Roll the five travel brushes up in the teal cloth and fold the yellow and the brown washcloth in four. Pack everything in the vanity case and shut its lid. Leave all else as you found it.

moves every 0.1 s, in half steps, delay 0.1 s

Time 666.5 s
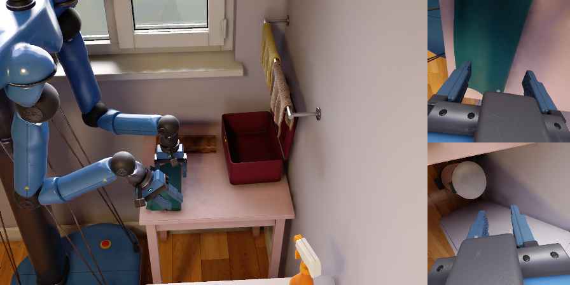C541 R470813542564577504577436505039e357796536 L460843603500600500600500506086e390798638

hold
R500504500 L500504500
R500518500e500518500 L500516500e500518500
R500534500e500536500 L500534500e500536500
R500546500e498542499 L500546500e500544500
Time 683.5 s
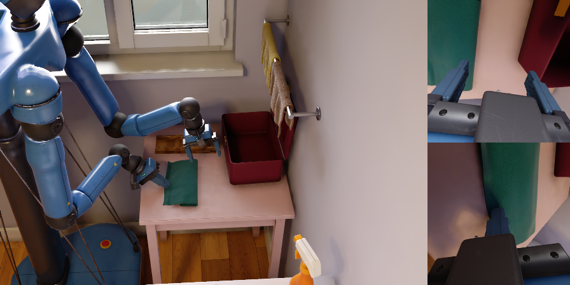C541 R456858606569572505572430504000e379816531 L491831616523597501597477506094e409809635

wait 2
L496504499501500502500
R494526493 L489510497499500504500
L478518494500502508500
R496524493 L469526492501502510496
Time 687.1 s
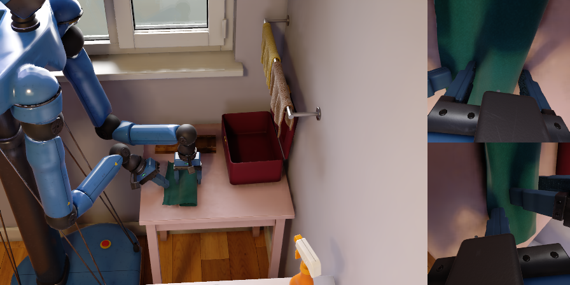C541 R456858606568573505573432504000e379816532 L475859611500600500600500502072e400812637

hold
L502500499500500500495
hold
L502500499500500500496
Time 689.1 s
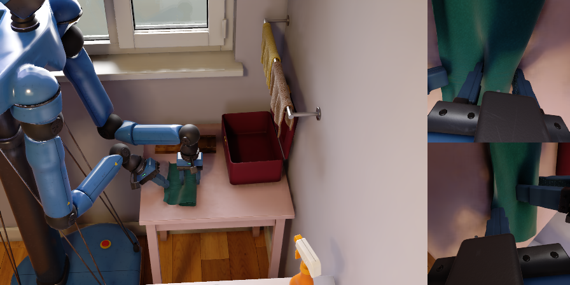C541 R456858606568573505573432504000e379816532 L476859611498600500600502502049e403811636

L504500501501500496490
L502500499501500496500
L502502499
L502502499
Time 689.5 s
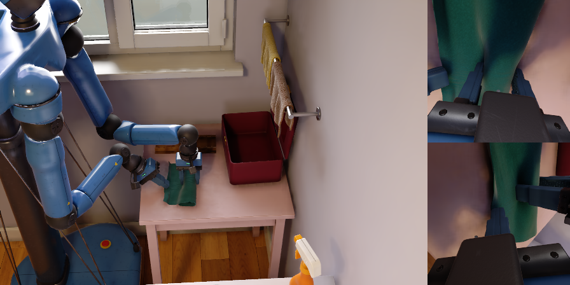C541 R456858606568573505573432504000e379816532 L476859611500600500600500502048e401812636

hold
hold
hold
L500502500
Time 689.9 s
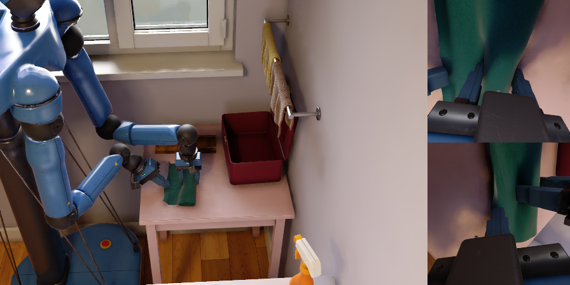C541 R456858606568573505573432504000e379816532 L476859611501600501600499502048e401812636

hold
L500500500
hold
L500500500500498500490
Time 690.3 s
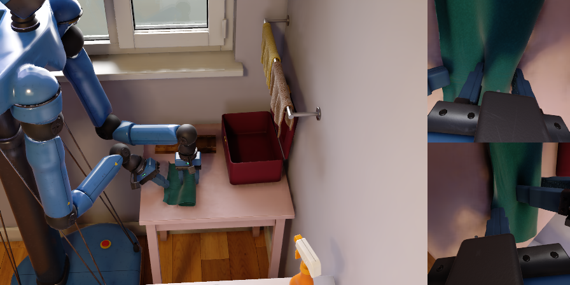C541 R456858606568573505573432504000e379816532 L476858611501600500600499502046e401812636

L500498500500498500490
L500498500500500500490
L500500500500500500490
L500498500
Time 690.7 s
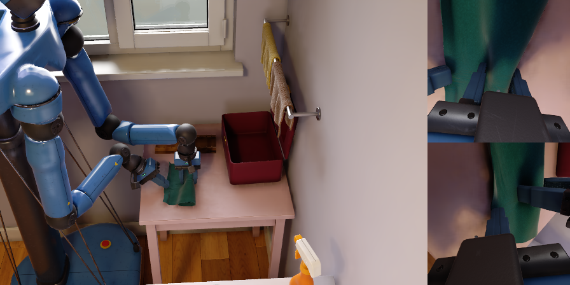C541 R456858606568573505573432504000e379816532 L475858611501600500600499503040e400812637

L502500501500500500490
L504504501500500500490
L502506501500500500490
L502504501500500500490
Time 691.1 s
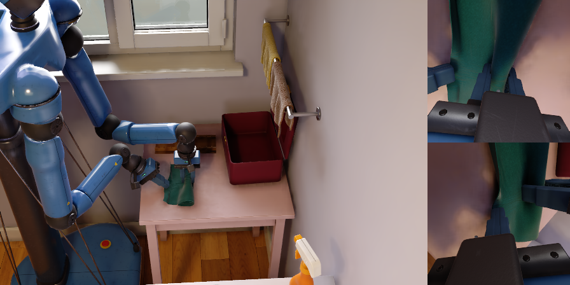C541 R456858606568573505573432504000e379816532 L475857611500600500600500503026e401812636

L502504501500500500490
L502504501499500498491
L504504501499498498492
L504504501500498500492
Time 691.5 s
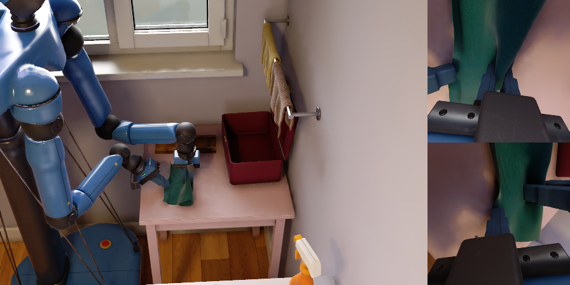C541 R456858606568573505573432504000e379816532 L474856611500600500600500503015e400812637

L504504501500500500493
hold
hold
hold
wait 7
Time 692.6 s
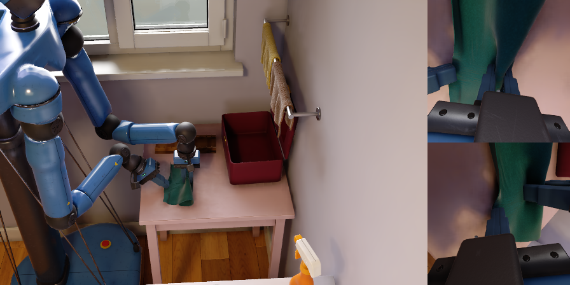C541 R456858606568573505573432504000e379816532 L474856611499600500600501503014e400812637

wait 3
R497504495
R494492493499500504510 L502504501501498498500
R495476491499500502507 L502502501501500496500
R496462485499500502510 L500500500500500494500
R498462463 L500492500500500492500
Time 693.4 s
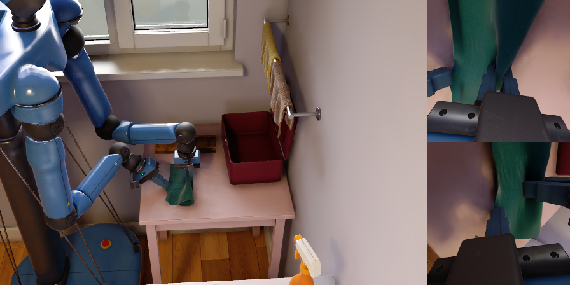C541 R455856604567574505574433504000e378816531 L475856611501600500600499503014e400812637

R501468442498502501511 L502484499500500492500
R504472429498502501500 L504478499502500491500
R505474426499500502504 L504476501502500491500
R506472430500500500500 L504478501500500492500
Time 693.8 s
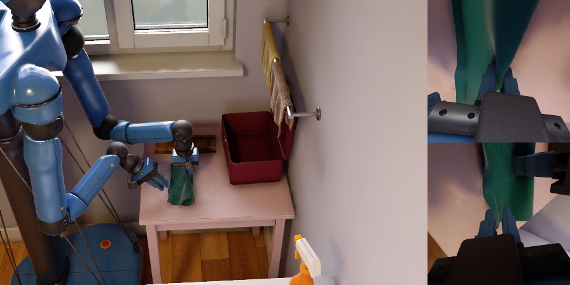C541 R455848593566575504575434505015e373815524 L475853611507600501600493503014e398813637

R506472436501500496504 L504480501500500492500
R509472442500500494500 L504480501500500492500
R513470441498502494504 L504480501500498492500
R517470440499502496500 L507480502502498491500
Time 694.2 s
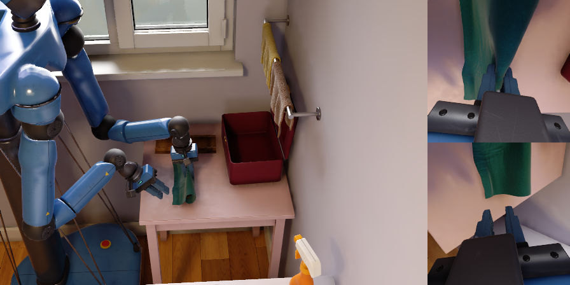C541 R456842578567574504574433505023e364812518 L476849611514599501599486503014e396813637

R519472441499500496504 L507480504502500491500
R522474442500500494500 L507480504500500492500
R522474442500500494504 L507480504500498494500
R524472442 L507480504500498494500
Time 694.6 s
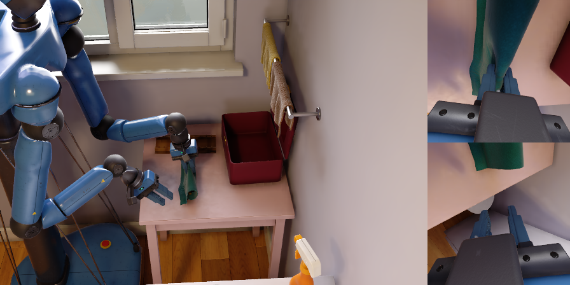C541 R461836565569572504572430505031e355810519 L478844612520598501598480504014e395813638

R528472441499502496504 L507480504500500492500
R528474443500502494500 L507482504500500492500
R528478449 L507484504500500494500
R521482461499500496500 L507486504500500494500
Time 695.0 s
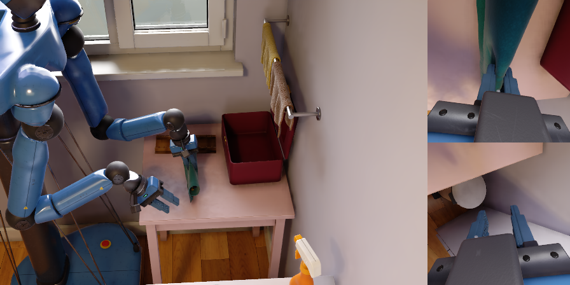C541 R466830552572569504569428504039e350810528 L479840613525597501597475504014e395813638

R514488476 L505490503
R505494488
L500498500
hold
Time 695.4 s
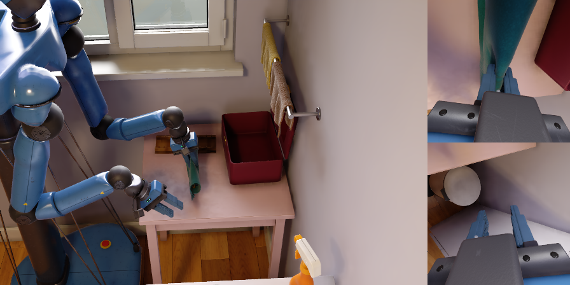C541 R470827546573568504568427505039e351810533 L480838613528596502596472504014e395814638

R500500500
hold
hold
hold
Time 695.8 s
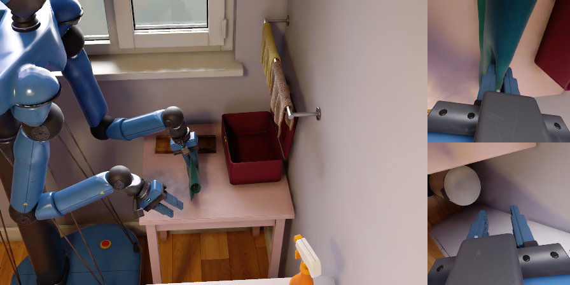C541 R470827546573568504568427505039e351810533 L480838613528596502596472504014e395813638

L498500501
hold
hold
hold
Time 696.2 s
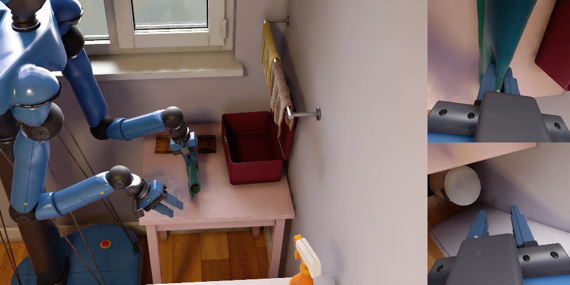C541 R470827546573568504568427505039e351810533 L480838613528596502596472504014e395814638

hold
hold
hold
R500500500
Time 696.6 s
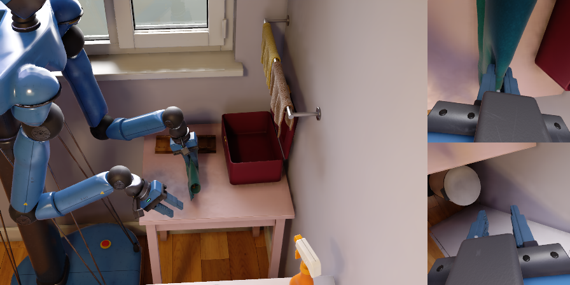C541 R470827546573568504568427505039e351810533 L480838613528596502596472504014e395814638

hold
hold
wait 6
L502488501501498496500
L506476507500496494500
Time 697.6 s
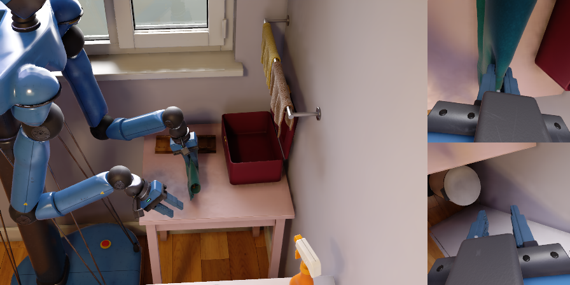C541 R470827546573568504568427505039e351810533 L480838613528596502596472505014e395814638

L511458511501496489500
L519444518502494485500
L527438522502494483500
L531440525502494483500
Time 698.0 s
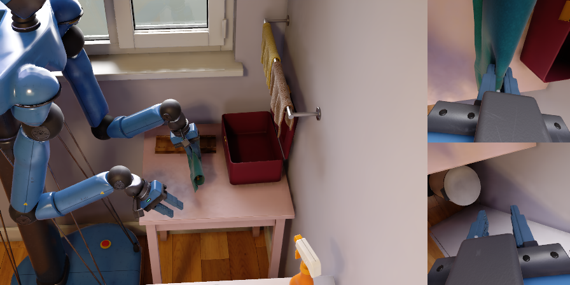C541 R470827546573568504568427505039e351810533 L484828616537593504592463508014e396813638

L532442529501496487500
L533446532500498492500
L538446535500498494500
L543450538
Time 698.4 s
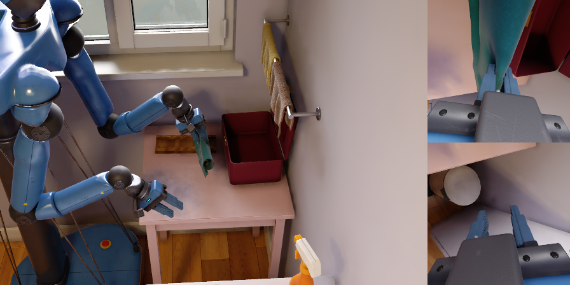C541 R470827546573568504568427505039e351810533 L491816623545589505589455510014e402812637

L546460540501500498500
L548470539
L550484539499500498500
L552494538
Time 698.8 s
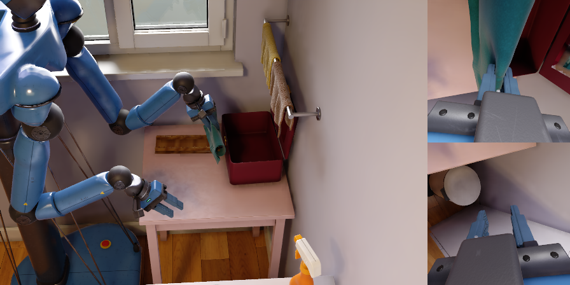C541 R470827546573568504568427505039e351810533 L502808632546589505588454510014e413808638

L555500537
L560500538
L562502537500500500500
L561504533
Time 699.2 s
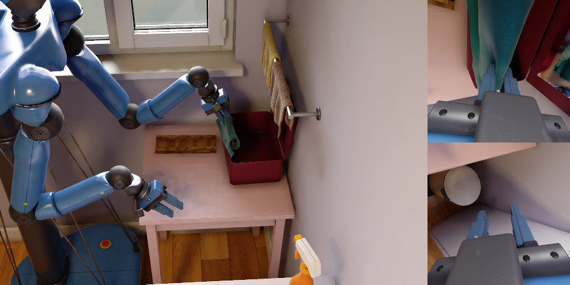C541 R470827546573568504568427505039e351810533 L514808640546589505588454510014e422803641

L559506526500500500500
L558512522501500502500
L558522518
L558534516
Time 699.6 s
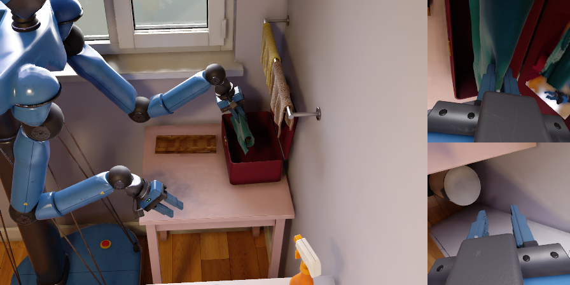C541 R470827546573568504568427505039e351810533 L528811646544589505589455510014e431797644

L553544513500500500500
L548550510
L541554508
L532556504
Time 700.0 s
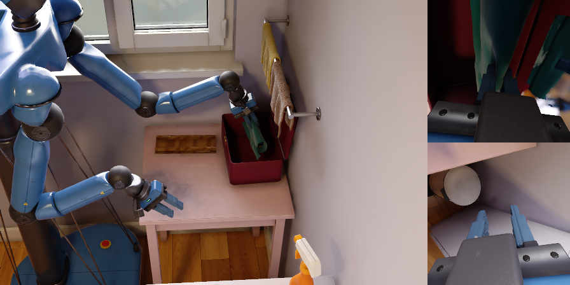C541 R470827546573568504568427505039e351810533 L540821649544590505589456510014e437792645

L525556502
L519556501
L513546501
L506528500
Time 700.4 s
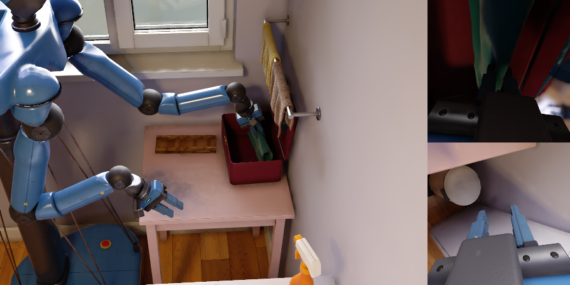C541 R470827546573568504568427505039e351810533 L545834649544590505589456510014e440790646

L502512499
hold
hold
hold
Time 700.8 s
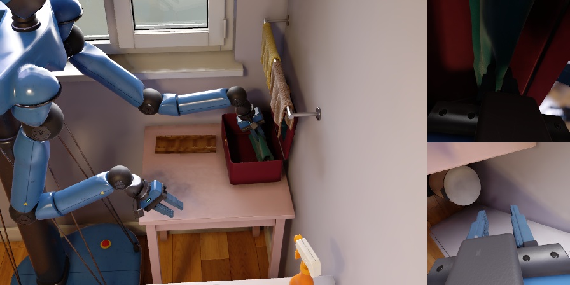C541 R470827546573568504568427505039e351810533 L546836649544590505589455510014e440790646

hold
L498502501
L498508501501500502500
L498516499501502502500
L495518497501504502500
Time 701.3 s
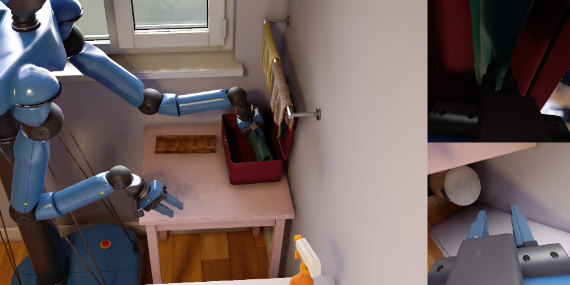C541 R470827546573568504568427505039e351810533 L545838649543590506589456509014e440789646

L487518497501504502500
L481512499501504504500
L475508498499502504500
L472508497500500506500
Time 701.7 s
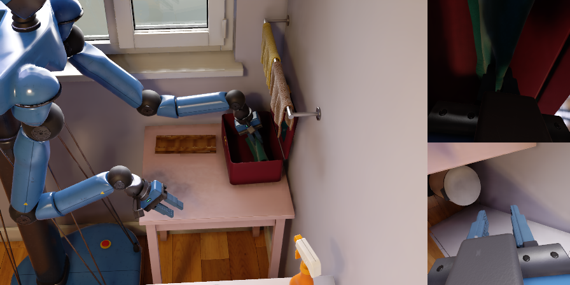C541 R470827546573568504568427505039e351810533 L542841649541591505591458506014e439791646

L470508496500500508500
L472506495499500513500
L472506495497500513500
L474504497497500513500
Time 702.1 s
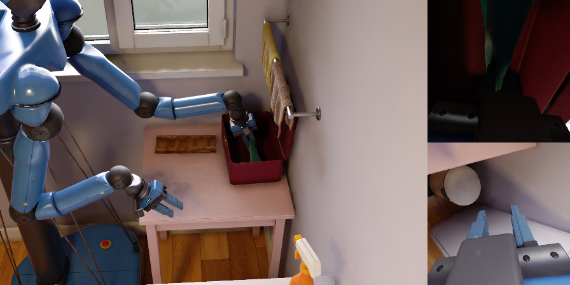C541 R470827546573568504568427505039e351810533 L536843648535594504594465507014e436793645

L481504497499500511500
L489502499
L494500500
hold
